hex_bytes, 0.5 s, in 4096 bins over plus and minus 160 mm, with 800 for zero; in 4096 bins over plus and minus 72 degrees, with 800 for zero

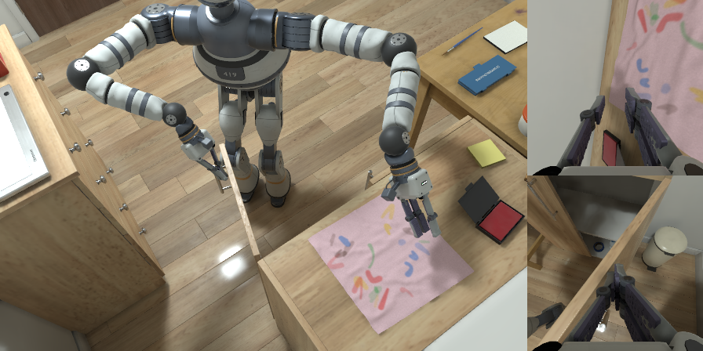R -231 1069 681, 47 79 -40, -64 -1 -77, 0. L 304 965 431, 34 65 -68, -50 73 45, 33. Camera 1866, -8 84 53, 100 10 0

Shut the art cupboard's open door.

B5C477A9F8088E37F2FFF69392031775E87E6F7991
